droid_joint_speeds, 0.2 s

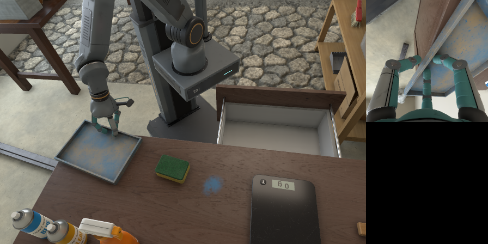R joints 75 26 120 4 26 -33, 197 -441 250, 12 -18 -98, 53 -82 21, 29, tips 0 -22 147, 20 11 147, -20 12 147. Torso joints 423. Camera 824 -430 947, -56 25 -79, 54 83 -12

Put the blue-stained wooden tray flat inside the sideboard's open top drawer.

[0.00, 0.00, 0.00, 0.00, 0.00, 0.00, 0.86, 0.000, 0.005, 0.000, 0.000, 0.000, 0.000, 0.002, -0.005, 0.000, 0.000]
